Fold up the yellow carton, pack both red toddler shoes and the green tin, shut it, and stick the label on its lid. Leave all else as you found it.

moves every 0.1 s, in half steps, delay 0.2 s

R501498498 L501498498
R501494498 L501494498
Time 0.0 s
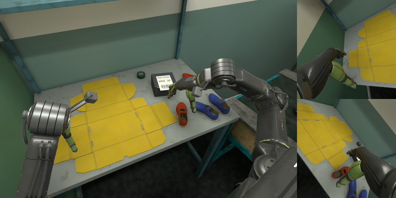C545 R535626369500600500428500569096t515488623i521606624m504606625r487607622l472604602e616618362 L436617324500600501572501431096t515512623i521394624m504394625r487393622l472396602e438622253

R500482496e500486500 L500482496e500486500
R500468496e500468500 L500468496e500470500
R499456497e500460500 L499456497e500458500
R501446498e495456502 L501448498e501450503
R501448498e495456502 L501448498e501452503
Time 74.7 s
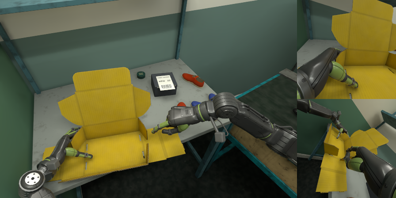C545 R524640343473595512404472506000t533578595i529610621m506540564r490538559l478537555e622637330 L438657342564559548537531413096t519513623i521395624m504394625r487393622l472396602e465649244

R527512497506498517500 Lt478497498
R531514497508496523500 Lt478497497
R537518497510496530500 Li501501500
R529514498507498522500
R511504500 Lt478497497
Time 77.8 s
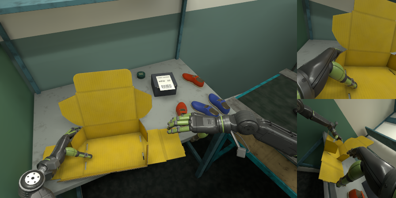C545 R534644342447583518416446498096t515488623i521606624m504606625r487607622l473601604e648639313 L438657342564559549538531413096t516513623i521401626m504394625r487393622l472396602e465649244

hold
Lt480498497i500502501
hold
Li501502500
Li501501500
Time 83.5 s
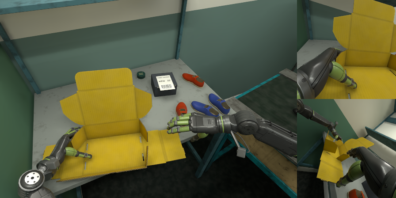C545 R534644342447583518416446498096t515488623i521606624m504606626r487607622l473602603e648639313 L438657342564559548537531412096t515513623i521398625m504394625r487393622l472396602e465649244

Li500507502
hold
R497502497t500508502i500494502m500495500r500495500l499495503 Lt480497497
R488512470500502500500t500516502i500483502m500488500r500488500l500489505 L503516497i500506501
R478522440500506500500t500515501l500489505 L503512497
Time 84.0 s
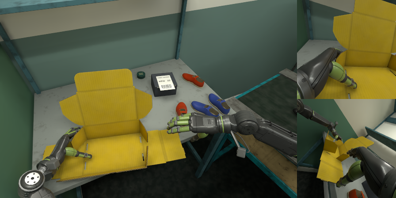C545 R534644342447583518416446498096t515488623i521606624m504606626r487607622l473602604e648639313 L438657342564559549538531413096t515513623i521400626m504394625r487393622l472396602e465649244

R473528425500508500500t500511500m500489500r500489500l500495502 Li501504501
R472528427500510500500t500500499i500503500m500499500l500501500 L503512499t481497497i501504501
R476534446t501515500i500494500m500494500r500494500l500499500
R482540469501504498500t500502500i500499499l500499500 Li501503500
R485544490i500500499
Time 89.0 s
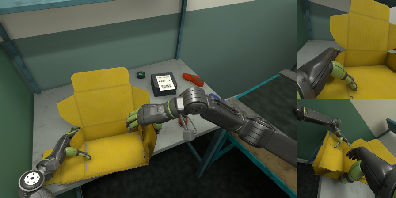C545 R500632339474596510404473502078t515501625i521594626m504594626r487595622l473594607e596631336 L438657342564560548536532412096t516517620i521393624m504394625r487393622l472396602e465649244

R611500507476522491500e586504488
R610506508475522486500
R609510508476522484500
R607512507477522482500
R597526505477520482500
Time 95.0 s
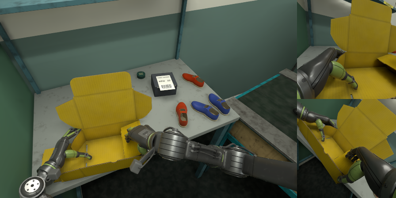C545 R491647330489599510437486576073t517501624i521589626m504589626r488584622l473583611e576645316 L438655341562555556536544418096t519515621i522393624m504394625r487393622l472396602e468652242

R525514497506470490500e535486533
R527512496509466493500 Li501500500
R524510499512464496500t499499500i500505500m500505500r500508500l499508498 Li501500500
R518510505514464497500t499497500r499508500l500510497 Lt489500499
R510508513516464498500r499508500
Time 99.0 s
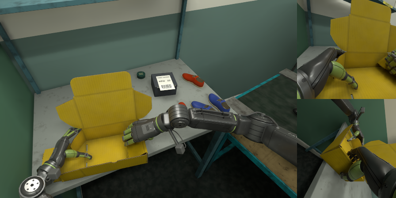C545 R492657345476592531406487468061t515517625i521596626m504588625r487587622l472588610e598628339 L438655341562556556535544417096t519515621i521396624m504394625r487393622l472396602e468651243

R506504502496500499500t500502500i500496500m500495500 Li500506502
R507504503497500497500t500502500 Li499507502
R507504503497502497500t500503500l499502499
R507504503496502499500t500503500i500498500m500496500l499502499 Lt491500499i500505501
R507504503494500498500t500503500i500498500l500502498
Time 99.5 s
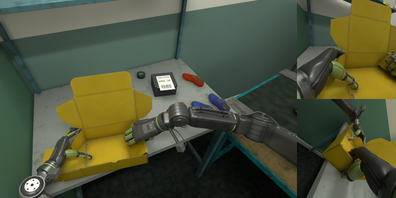C545 R494659345479594528406488469054t515520624i521592626m504586625r487587622l473584611e599628339 L438655341562555556535544417096t519516621i521399626m504394625r487393622l472396602e468651243

R506504502495500496500i500498500m500496500l500502498 Li500505501
R506504502t500502500i500498500m500496500l499502498 Lt491500499i500504501
R506504500499502497500t500502500i500498500m500496500l499501498
Rt500502500i500498500m500496500 Li500505501
R502500501498500499500t500502500i500498500m500496500l500500499
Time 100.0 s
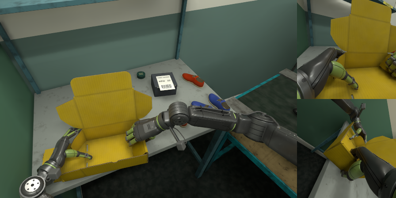C545 R495660346481595524405489470048t516524624i521589626m504584625r487587622l473583611e599627339 L438655341562555556535544418096t519516621i521400626m504394625r487393622l472396602e468652243

Rt500503500i500498500m500495500l500499500
Rt500504499i500497500r500499500 Li500505501
Rt500505499i500496500m500495500l500498500 L503498499500500500500i500505501
Rt500506499i500495500m500494500l500498500 Lt491500499i500506501
Rt500507499i500496500m500494499r500499500l500498500 Lt494500499
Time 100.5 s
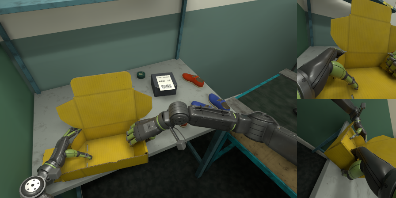C545 R495660346482595523405489470041t516528623i521586626m504581625r487586622l473582609e599627339 L438655341562555556536544418096t519516621i521402626m504394625r487393622l472396602e468652243

Rt501508498i500496500m500494499r500498500l500498500
Rt501510498i500495500m500493499l500497500
Rt501511497i500494499m500493499r500498500l500497500 L503502499
Rt501512497i500494499m500493499r500498500l500497500 L503504499t496500500i501504501
R503496497t501514496i500495499m500493499r500498500l500497500 L504510500500502504500
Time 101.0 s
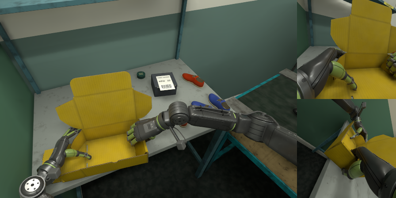C545 R495661346482596523405490470032t516531623i521579626m504576625r487584622l473578609e599627339 L438655341562555556536544418096t515516620i520405626m504394625r487393622l472396602e468652242

R507498498t501515496i500496500m500493499r500497500l500497500 L507516498502504507500
R506500500t502515495i500495499m500493498l500497500 L509516499
R506502502t502516495i500494499m500492498r500497499
Ri500493499m500491498r500497499l500498500
Rt501516494i500493499m500491498r500497500 Lt492501499
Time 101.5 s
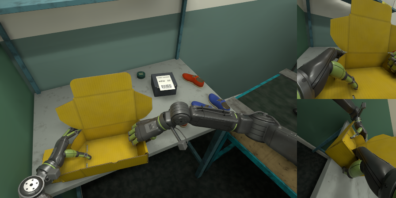C545 R497661346482595523405489470024t516536623i521575625m504573625r488581622l473574609e600628339 L438655341561556556534545417096t519515621i521405627m504394625r487393622l472396602e467651243

Rt502517494i500491499m500490498r500497500
Rt502519493m500489497r500497500l500499500 Li500503501
Rt502520492i500490498r500497500
Rt502521491i500490498m500488497r500497500l500499500 Lt491501499
Rt502522491i500489498r500497500 Li500503500
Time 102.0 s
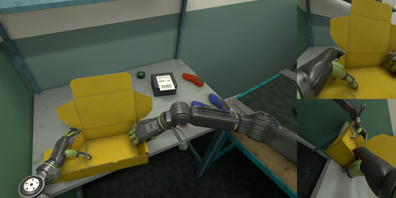C545 R497661346482595523405489470022t516536623i521575625m504573626r488576621l472572609e601628339 L438655341561556555534545417096t519515621i521405627m504394625r487393622l472396602e467651243

Rt503523490i500489498r500496500 Li500502500
Rt503524489i500489498m501488496l500499500 Li500501500
Rt503525489i500489498r500496499l500498500
Rt503526488m501489497r500496499
Rt503527487i499490498 Lt490501499
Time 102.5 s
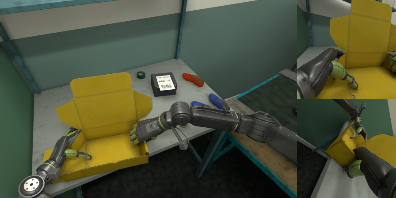C545 R497661346482595523405489470017t516538622i521571624m504569625r488571621l472571609e601628339 L438655341561556555534545417096t519515621i521405627m504394625r487393622l472396602e467651243

Rt504528486i499490497m500489497r500497500l500499500
Rt504528486i499490498m500489497l500498500 Li500501500
Rt504529485i500490498r500498500
Rt505530484i500491498m500490497r500497500l500498500
Rt504527486m500491497r500498500
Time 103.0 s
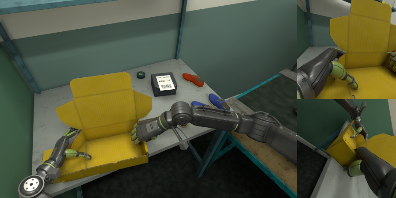C545 R498661346482596524405490470009t516541622i520566624m504565624r488567620l472569609e601628339 L438655341561556555534544417096t518515621i520404626m504394625r487393622l472396602e467651243

Rt502512495i500497499m500496499r500499500
Rt500499500i500501500m500501500r500502500l500502500
Rt500497500i500504500m500504500r500505500l500504500
Rt500496500i500506500m500506500r500507500l500506500
Rt500497499i500504500r500503500l500504500
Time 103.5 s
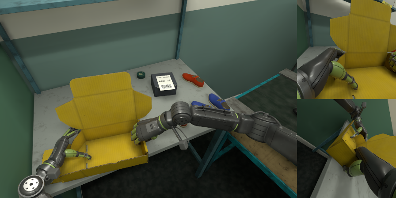C545 R497661346482596523405489470011t515539623i521565624m504564624r488566621l472568609e601628339 L438655341562556555534544417096t518515621i520404626m504394625r487393622l472396602e467651243

Rt500498500i500499500m500501500r500499500 Li501502501
Ri500496500
Rt501500500
hold
Li501502500
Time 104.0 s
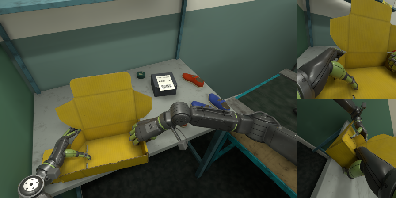C545 R497661346482596523405489470018t515535623i521567624m504569624r488569621l472573609e601628339 L438655341562556555534544417096t519515621i521404627m504394625r487393622l472396602e467651243

Li501503501
Li501501500
Lt490500499
Rt500501500 Li500501500
Li500499500
R504498500
hold
R503498499 Li500502500
Rt499492501i500502501m500501501r500501500 Li500502500
Rt499491501r500502501 Lt489501499
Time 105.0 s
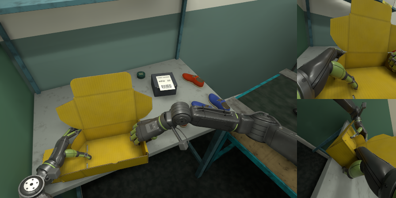C545 R497661346482596523405489470017t516536622i521566624m504568624r488568621l472573609e601628339 L438655341562556555534544417096t519515621i521402626m504394625r487393622l472396602e467651243

Rt500491502i500502501 Li500502501
Rt500494501i500502501m500501500
hold
R502498501506500502500t500498500 Li500500499
R502494505518500505500i500501500 Li500499499
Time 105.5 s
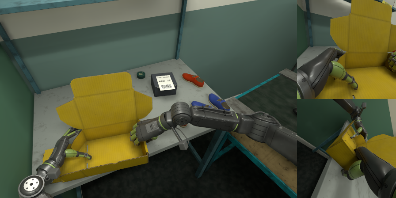C545 R497661346482596523405489470029t515525624i521569625m504570625r488570621l472573609e601628339 L438655341562556555534544417096t519515621i521403627m504394625r487393622l472396602e467651243

R501494509525500508500t500499500
R500494511529502509500 Li500501501
R502494511529502507500
R502494511528500506500 Li500503501
R502500507521500506500 Li500501500
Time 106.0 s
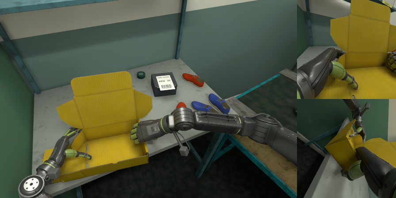C545 R497660349477588542405490469031t515524624i521570625m504570625r488570621l472573609e603629338 L438655341562556555534544417096t519515621i521401626m504394625r487393622l472396602e467651243

R501512503
R502522501
R502530501501500498500 Li501500500
R504538501
R504546501
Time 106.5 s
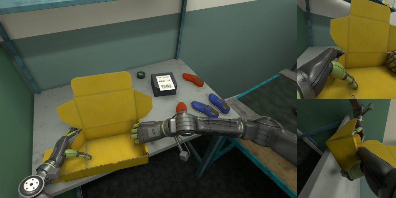C545 R497660350473582551406490468032t515524624i521570625m504570625r488570621l472573609e605631337 L438655341562556555534544417096t518515621i520401626m504394625r487393622l472396602e467651243

R506550502 Li501501500
hold
hold
Lt491502498i501501500
Li501502501
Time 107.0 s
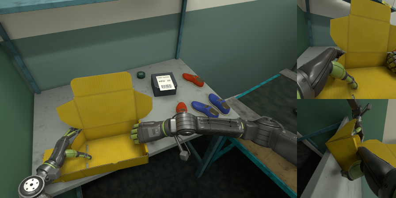C545 R496660350472583548406487467032t515524624i521570625m504570625r488570621l472573609e605631337 L438655341562556555534544417096t517514621i520401626m504394625r487393622l472396602e467651243

hold
Li501503501
hold
Lt492502499i502504501
Li502502501
hold
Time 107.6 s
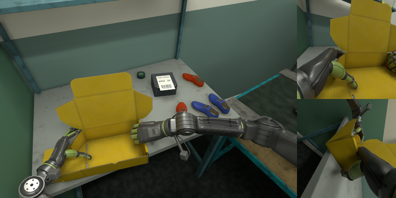C545 R496660350472583548406487468032t515524624i521570625m504570625r488570621l472573609e605631337 L438655341561556556534545417096t518514621i520402626m504394625r487393622l472396602e467651243

Li501503500
R507544505 Li501502500
R507522505
R507496503514502492500 Li500499500
R508474486519502490500
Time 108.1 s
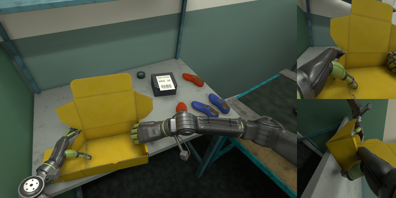C545 R496660350473583548406488468032t515524624i521570625m504570625r488570621l472573609e605631337 L438655341561556555534545417096t518514621i521403626m504394625r487393622l472396602e467651243

R507456464525504486500 Li499497500
R507450449529506481500 Li500493499
R508454441528506477500 Li500493498
R510450440525506480500 Li500494498
R513446443518504486500
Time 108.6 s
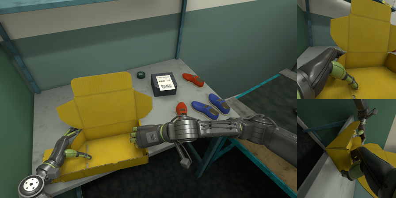C545 R499651342487577563405507471032t515524624i521570625m504570625r488570621l472573609e599629338 L438655341562556555534544417096t519515621i521397625m504394625r487393622l472396602e467651243

R520444459508496495500 Li500498499
R529446481501488503500
R541452511497478507500
R548456531493470512500
R551456541492466514500
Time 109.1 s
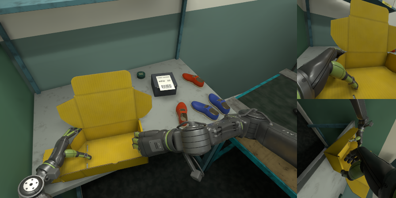C545 R503636332488570570407516468032t515524624i521570625m504570625r488570621l472573609e590623340 L438655341562556555534544417096t519515621i521394624m504394625r487393622l472396602e467651243

R551458541492466514500
R551458541492466514500
R548460542494466515500
R538464547495468513500
R527472553494472510500
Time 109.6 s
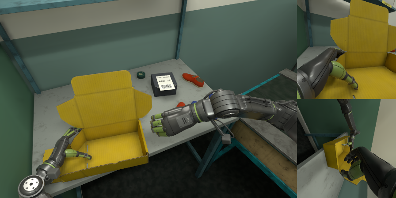C545 R516625342458571557421502439032t515524624i521570625m504570625r488570621l472573609e619616344 L438655341562556555533544417096t519515621i521394624m504394625r487393622l472396602e467651243

R500488560495480509500
R473504565496486505500
R448510551497492501500
R435508530
R435504503503504499500
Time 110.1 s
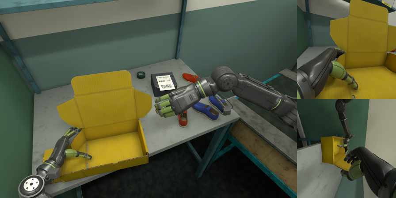C545 R516621358442569543435493425032t515524624i521570625m504570625r488570621l472573609e627613343 L438655341562557555533544417096t519515621i521394624m504394625r487393622l472396602e467651243

R443500482505508498500
R449496461506516496500
R453494445508524497500 Lt491501499
R446494447510526497500
R434496460510528497500t501503500
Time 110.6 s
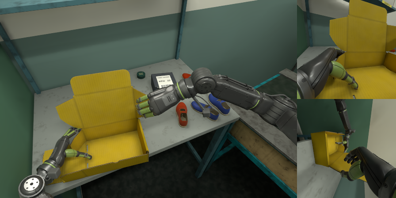C545 R500622355448569550428497430034t514521624i521570625m504570625r488570621l472573609e611613346 L438655341562557555533544417096t519515621i521394624m504394625r487393622l472396602e467651243

R427500478506530502500t501504500
R431502495502530507500 Li500501500
R454502504502522507500t501504500
R481500505500510504500
R522498498501490498500 Li500499500
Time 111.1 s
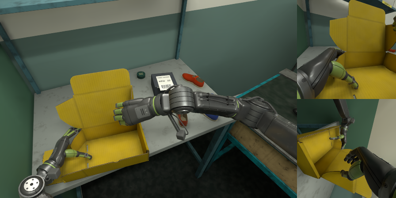C545 R483621349463566566412499452033t515523625i521570625m504570625r488570621l472573609e590614344 L438656341562556555534544417096t520515621i521394624m504394625r487393622l472396602e467651243

R557496490500474494500 Li500500501
R581494495497468497500 Li500500501
R589494498494470500500
R586500477493480502500t500499500
R573510451496490500500
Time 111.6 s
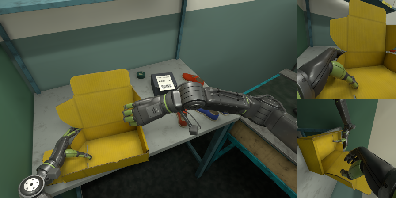C545 R494621348455567559420500440031t516525625i521570625m504570625r488570622l472573609e599613346 L438656341562556555534544417096t520515621i521394624m504394625r487393622l472396602e467651243

R551518440499502497500
R530524445502510494500t499499500
R509524461503516493500
R493520478501518492500 Lt489501498
R488518487502518490500
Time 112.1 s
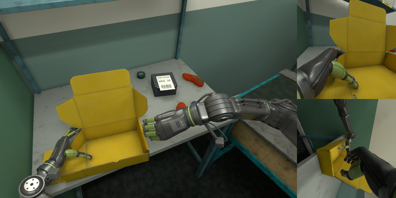C545 R508626336456569557421500438032t515524625i521570625m504570625r488570621l472573609e614616345 L438656341562556555534544417096t520515621i521394624m504394625r487393622l472396602e467651243

R487520489504518491500
R482526485504524489500
R479534483504532484500
R475536482505534482500 Li501501500
R477534482506532485500
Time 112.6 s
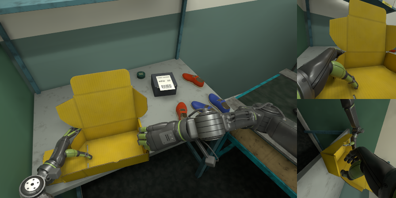C545 R505633332475571566411510456032t515523625i521570625m504570625r488570621l472573609e601619343 L438656341562556555534544417096t520514621i521394624m504394625r487393622l472396602e468651243

R485520488504522491500
Li500501500
Li500499500
hold
Lt488502499
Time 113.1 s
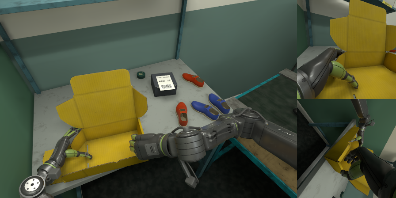C545 R501638330496570571405520475032t515523625i521570625m504570625r488570622l472573609e585621340 L438656341562556555534544417096t521514621i521395624m504394625r487393622l472396602e468651243

hold
Li499502501
hold
R500510511500498500500
R494530532500494500500
R489544550500494500500 Lt488502498
R487544555 Lt487502498
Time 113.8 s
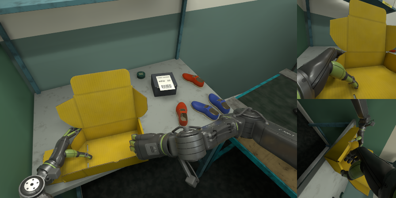C545 R501639331495570571405519474032t515523625i521570625m504570625r488570622l472573609e586622340 L438656341562556555534544417096t520514622i521394624m504394625r487393622l472396602e467651243

R485540554501498503500 Li501502500
R485536556
R488534547 Li501501500
R494534528 Li501501501
R498534510 Li500499500
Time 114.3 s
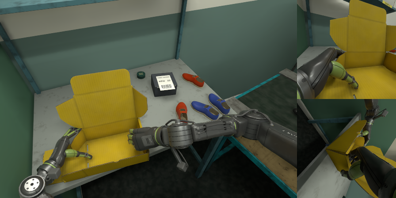C545 R497651345493570571406519471032t515523625i521570625m504570625r488570621l472573609e592624340 L438656341562556555534544417096t520514621i521396624m504394625r487393622l472396602e467651243

R499532502
R500526500 Lt487501498i500501500
hold
hold
hold
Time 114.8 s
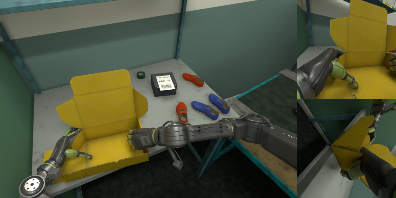C545 R496659349492570571406519471032t515523625i521570625m504570625r488570622l472573609e593627338 L438655341562556556534544417096t520515621i521395624m504394625r487393622l472396602e468651243

R504510501t500505500i500495500m500496500r500495500l500495500
R505512504503498499500t500506500 L509512499500500504500i501499500
R518510515503492499500i500495500m500496500r500495500l501495500 L523512500500494504500
R533510530504486500500t500505500i500494500m500495500r500495500l501494500 L540514501501488503500
R542510542504484501500t500499500i500495500r500495500 L553514501501484503500i501499500
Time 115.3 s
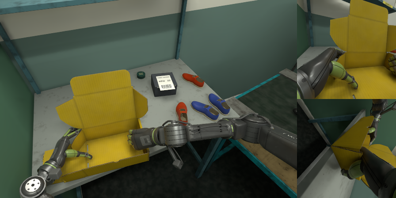C545 R496660349491571570407519469024t515528625i521566626m504567625r488566622l472569609e593627338 L438655341560556557536545418096t518514621i521395624m504394625r487393622l472396602e468652243

R543510544504482501500i500494500m500495500r500495500l500495500 L556514500500484504500
R539512543504482501500t500498500i500494500m500495500r500495500l500495500e557476513 L553516501501484503500t490502498e550528466
R540512541504482500500i500494500m500495500r500495500l500495500 L553516501503482503500e542524458
R539512543504482500500i500499500m500495500r500495500l500495500 L553516501503482503500e538520457
R538512540504484501500m500495500r500495500l500495500 L551514502499484502500e533516464
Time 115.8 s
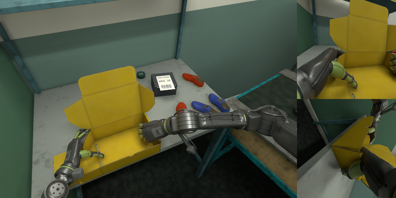C545 R505660358481571568412519455017t515528625i521559626m504560625r488559622l473561609e606622342 L449655341551556565548544424096t518512622i521393624m504394625r487393622l472396602e479659236

R527512530504490501500m500495500r500495500l500495500 L538512502487488499500
Rt500503500i500496499m500500499r500496500l500496500 L520508499474490494500t490504498i501502501
Rt502518495i500488496m500497498 L506502496468490494500i500502501
Rt504533487i499480492m500492496r501496498 L495496490467492496500
Rt505539480i498475488m501488494r501493497 L486488480468492505500t499502500i500502501
